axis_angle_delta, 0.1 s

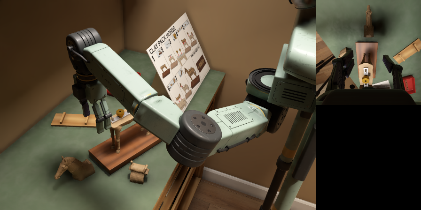R 680 219 190, 0 -1 -100, 92 -38 0, 78. Base. Camera 228 809 792, 31 -74 -60, -91 -41 2

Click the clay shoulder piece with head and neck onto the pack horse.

position: 1.0 2.0 -5.2; rotation: 0.71 -0.03 0.71 0.7
base: 0.0 0.0 0.0
